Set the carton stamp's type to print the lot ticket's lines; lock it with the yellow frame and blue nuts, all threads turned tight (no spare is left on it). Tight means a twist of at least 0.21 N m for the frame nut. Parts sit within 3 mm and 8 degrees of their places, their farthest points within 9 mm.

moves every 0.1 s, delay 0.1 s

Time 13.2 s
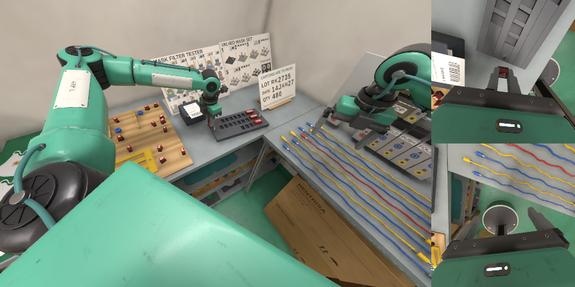C551 R593587324500600500588500452110e646545248 L498624383500600500556500417019e411547358 E529551

L561499512501507500500e563500515
L561500511501507499500e563504511
L560498512501507499500
L558499512501507499500
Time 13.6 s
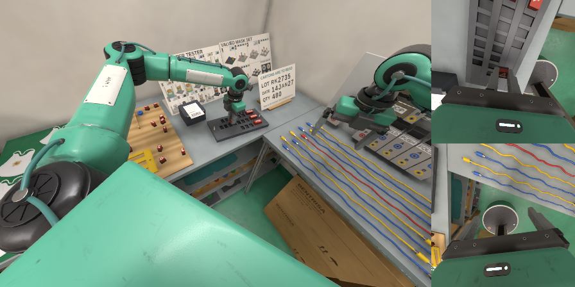C551 R593588324500600500588500452110e646545248 L525624388500600500547500412019e437547365 E529551

L551500510500506500500
L541502508500505500500
L525507505501503499500
L510512502e515506498
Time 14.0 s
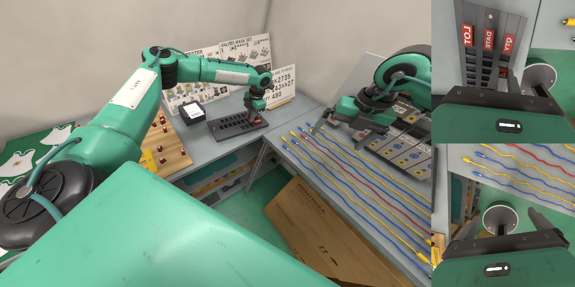C551 R593588324500600500588500452110e646545248 L547625392499600499539499408019e460550365 E529551

L500512501e507505499
L498508500
L499504499
hold
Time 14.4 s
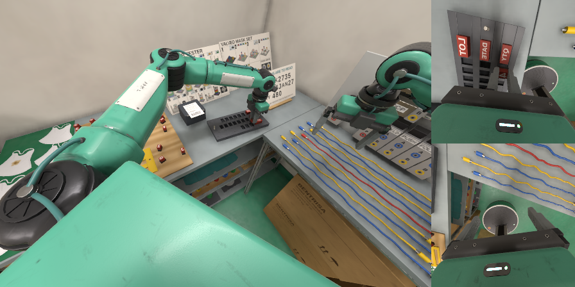C551 R593587324500600500588500452110e646544248 L550628393500600500538500408019e463551365 E529551

hold
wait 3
L498500499
hold
L498499499
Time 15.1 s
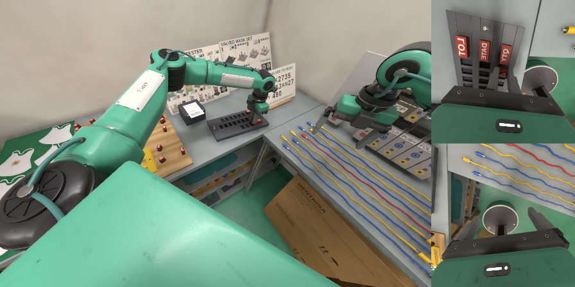C551 R593587324500600500588500452110e646544248 L550629393500600500538500408019e463551365 E529551

hold
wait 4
L499500500500501500500
L499502501
L499504500
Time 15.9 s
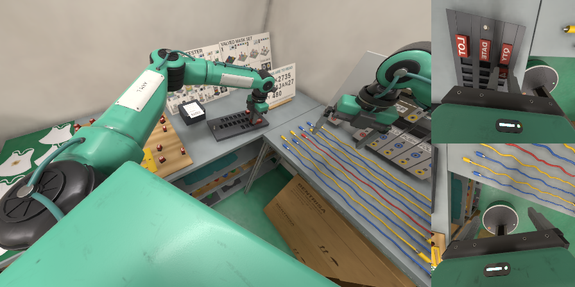C551 R593587324500600500588500452110e646544248 L549629393500600500538500407019e463551365 E529551

L499504499
L499503499
L499503499
L499504499
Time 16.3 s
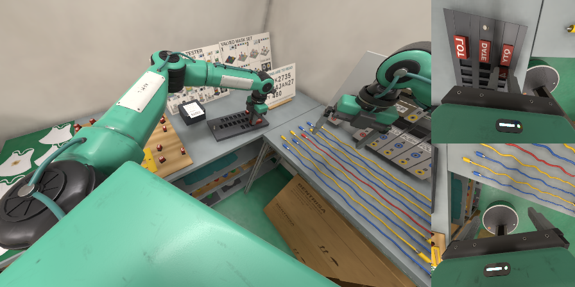C551 R593587324500600500588500452110e646544248 L549631393500600500537500407019e463553365 E529551

L500504499
L500503499
L499503499
L499503500
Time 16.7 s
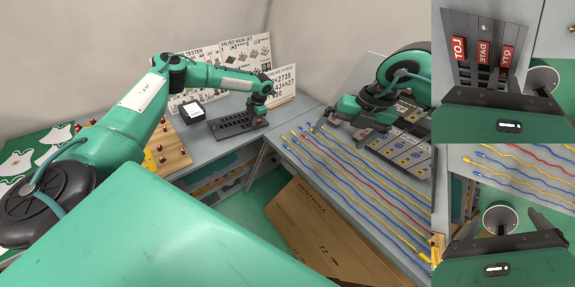C551 R593587324500600500588500452110e646544248 L549633393500600500537500407019e463554365 E529551

hold
L499500499
hold
hold
L499500499500500500513
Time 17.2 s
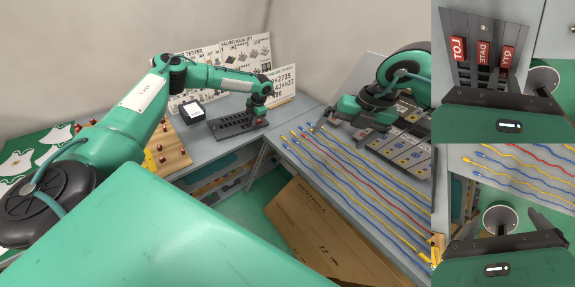C551 R593587324500600500588500452110e646545248 L549634394500600500537500407019e463554365 E529551

hold
hold
hold
L499496499
L499492499
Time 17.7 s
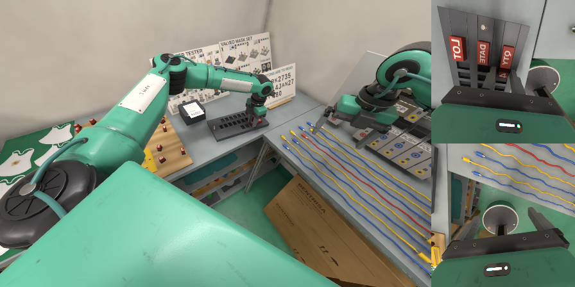C551 R593587324500600500588500452110e646544248 L549634394500600500537500407032e463555365 E529551

L496485498500501500500
L489479496500503500500
L475479492500507500503e475486502
L457487487500511500500e457487502
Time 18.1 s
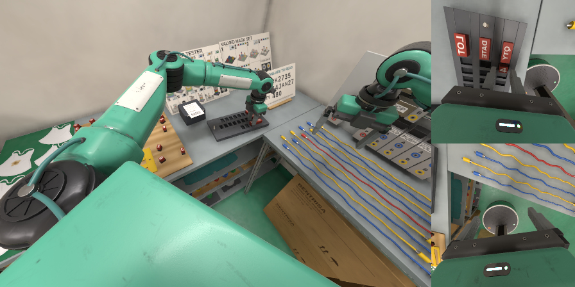C551 R593587324500600500588500452110e646544248 L547629393500600500535500406032e460552365 E529551

L444494483500514500500e446494501
L438498482500516500500e440496497
L437499483499516500500e439498493
L437499484499516500500e440499489
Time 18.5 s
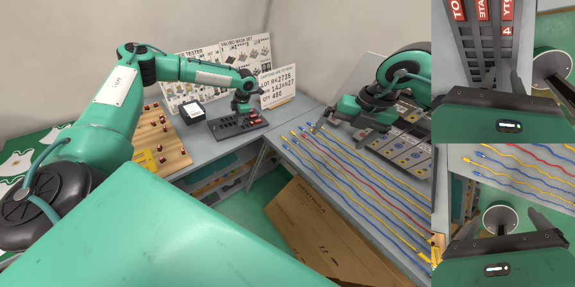C551 R593587324500600500588500452110e646545248 L526625387500600501517501401035e438547365 E529551

L438499485499517500500
L437499485500517501500
L436499485500516501500
L437499487500516500500
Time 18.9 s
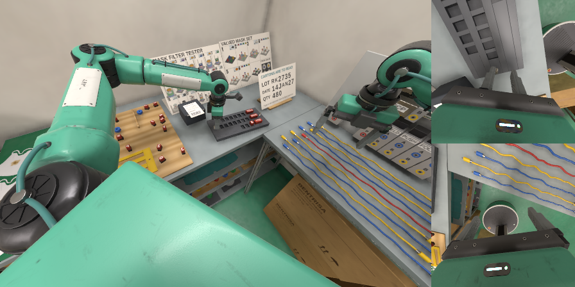C551 R593586324500600500588500452110e646544248 L500625381500600500492500400035e412547359 E529551

L437499488499516500500e446504469
L437499489499516501500
L438499489500516501500
L438500490500516500500
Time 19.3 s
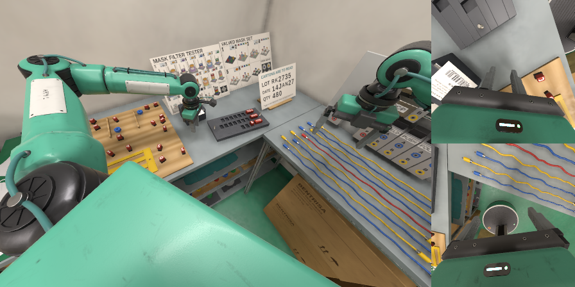C551 R593586324500600500588500452110e646544248 L473625376500600500469500405035e387550345 E529551

L438499491500517500500
L437498493500517500500
L437498493500516501500
L438499494500516501500
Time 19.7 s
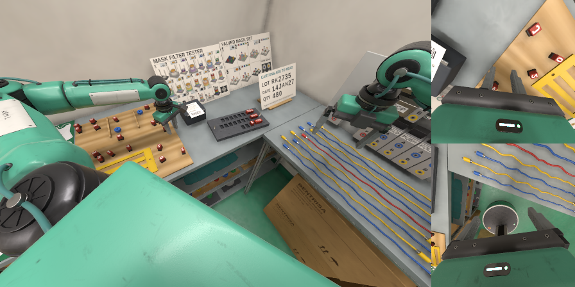C551 R593586324500600500588500452110e646545248 L446625373501600500447501415035e367556324 E529551

L438499495500516500500
L437499496500516500500e480516453
L436499497500517501500
L437499498500517500500
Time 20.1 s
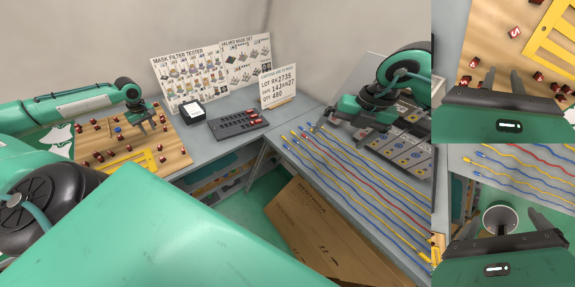C551 R593587324500600500588500452110e646545248 L418625371500600500428500430035e355562302 E529551

L438499499500516500500
L439499499500516501500e494506473
L448503500501514501500e496506479
L463508500501510500500e498504487
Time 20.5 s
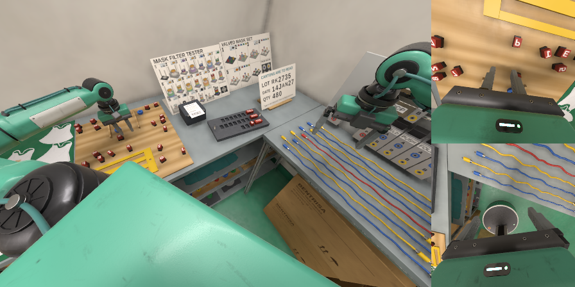C551 R593587325500600500588500452110e647545249 L392625371500600500414500449035e351566287 E529551

L480509500
L493507499500502501500
L499504499
hold
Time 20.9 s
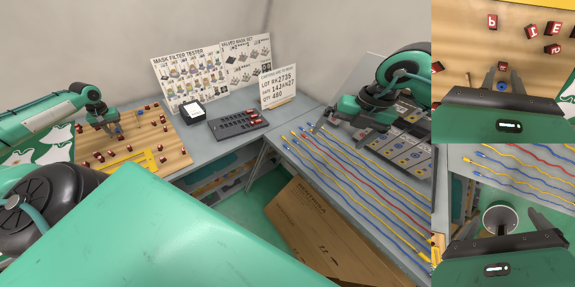C551 R594587325500600500588500452110e647545249 L381629371500600500409500458035e351567283 E529551

L501499499
hold
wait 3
L502498499
hold
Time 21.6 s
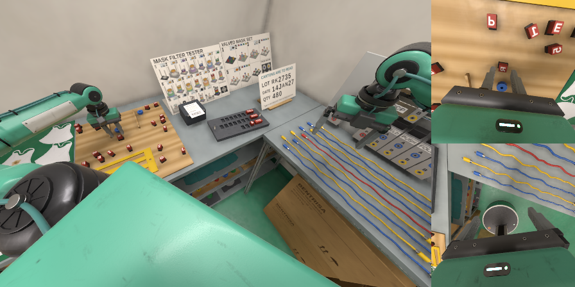C551 R593587325500600500588500452110e647545249 L381630371500600500409500458035e351567283 E529551

hold
hold
L501502497500499500500
L501505496500497500500
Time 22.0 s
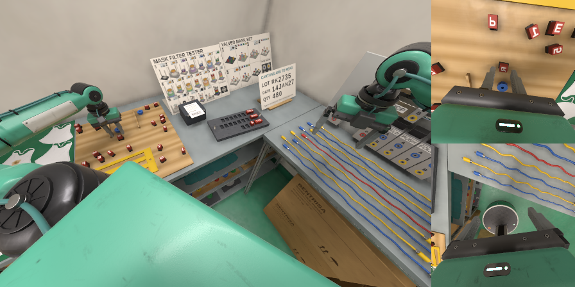C551 R593587325500600500588500452110e647545249 L381630371500600500409500458035e351567283 E529551

L501507497
L501507498500498500500
L501506499
L501504499
